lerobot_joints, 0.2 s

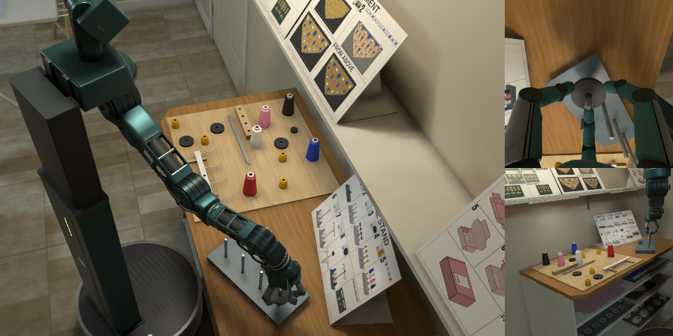R joints 85 55 49 18 -67 152, 159 -622 103, -1 0 -100, -52 86 0, 50, tips 0 -34 151, 30 17 152, -28 16 152. Torso joints 640. Base. Camera -432 -1073 1440, 48 48 -74, 74 -68 4
{"j1.pos": 85.5, "j2.pos": 54.8, "j3.pos": 48.7, "j4.pos": 17.7, "j5.pos": -67.5, "j6.pos": 151.8, "grip.pos": 34, "thumb_x.pos": 0.0, "thumb_y.pos": -33.6, "thumb_z.pos": 151.4, "index_x.pos": 29.8, "index_y.pos": 17.2, "index_z.pos": 152.1, "middle_x.pos": -28.2, "middle_y.pos": 16.3, "middle_z.pos": 151.9, "t1.pos": 639.9, "forward.pos": 0.0, "left.pos": 0.0, "turn_left.pos": 0.0}

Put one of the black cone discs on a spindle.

{"j1.pos": 85.5, "j2.pos": 54.2, "j3.pos": 42.3, "j4.pos": 18.8, "j5.pos": -60.7, "j6.pos": 149.3, "grip.pos": 24, "thumb_x.pos": 0.0, "thumb_y.pos": -25.8, "thumb_z.pos": 148.9, "index_x.pos": 22.5, "index_y.pos": 11.1, "index_z.pos": 150.0, "middle_x.pos": -22.2, "middle_y.pos": 7.3, "middle_z.pos": 148.8, "t1.pos": 639.9, "forward.pos": -0.1, "left.pos": 0.0, "turn_left.pos": 0.0}
